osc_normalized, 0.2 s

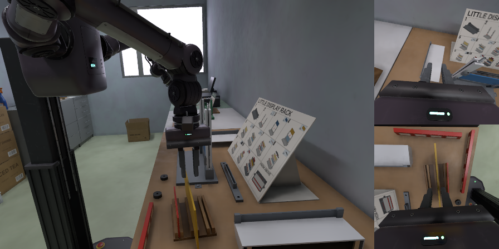R 463 -326 150, 1 -10 -99, -100 -10 0, 22. L 496 228 275, 74 10 -67, 12 -99 -1, 24. Base. Camera 453 -821 416, 2 96 -26, 100 -3 -5

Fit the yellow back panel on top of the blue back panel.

[-0.001, 0.000, -0.086, 0.000, 0.000, 0.000, 0.60, 0.000, 0.000, 0.000, 0.000, 0.000, 0.000, 0.57, 0.000, 0.000, 0.000]
